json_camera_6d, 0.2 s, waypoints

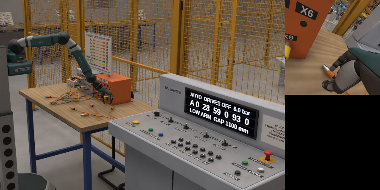R -272 58 3052, 0 92 40, 100 0 -2, 18, tips 15 24 124, 15 70 125, 6 43 72. Base. Camera 1824, 2 -96 -28
{"arm": {"position": [-0.272, 0.058, 3.052], "rotation": [0.019, -0.399, 0.917, 1.000, 0.005, -0.018], "gripper": 0.018, "thumb": [0.015, 0.024, 0.124], "index": [0.015, 0.070, 0.125], "middle": [0.006, 0.043, 0.072]}, "base": [0.000, 0.000, 0.000]}

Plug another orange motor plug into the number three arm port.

{"arm": {"position": [-0.328, 0.052, 3.071], "rotation": [-0.154, -0.315, 0.936, 0.988, -0.039, 0.149], "gripper": 0.018, "thumb": [0.016, 0.024, 0.124], "index": [0.015, 0.070, 0.125], "middle": [0.007, 0.043, 0.073]}, "base": [0.000, 0.000, 0.000]}
